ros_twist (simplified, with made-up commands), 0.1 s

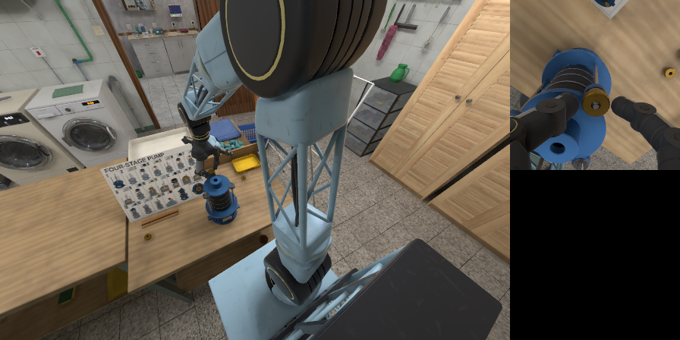R 553 66 1074, 0 0 -100, 55 -84 0, 34, tips 0 -29 175, 30 123 159, 0 28 178, -30 123 159. Base. Camera 8 163 1631, 58 -35 -73, -51 -86 0

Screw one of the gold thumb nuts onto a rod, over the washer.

twist: {linear: {x: 0.005, y: -0.005, z: 0.000}, angular: {x: 0.05, y: 0.00, z: 1.61}}
gripper: {position: 0.035}
thumb: {thumb_x: 0.000, thumb_y: 0.000, thumb_z: 0.000}
index: {index_x: 0.000, index_y: 0.000, index_z: 0.000}
middle: {middle_x: 0.000, middle_y: 0.000, middle_z: 0.000}
ring: {ring_x: 0.000, ring_y: 0.000, ring_z: 0.000}
cmd_vel: {linear: {x: 0.000, y: 0.000}, angular: {z: 0.00}}
